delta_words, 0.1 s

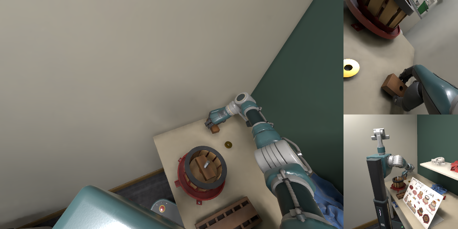R 241 664 421, -6 98 20, -95 0 -30, 34, tips 15 21 124, 23 71 125, 6 70 125, -10 40 63, -21 39 57. Base. Camera 691, 0 80 60, 100 0 0

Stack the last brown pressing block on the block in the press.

R left 24 up 15 near 11 cw 3 close 15t502528492i498484496m500486495r500500497l501501498 B500500500
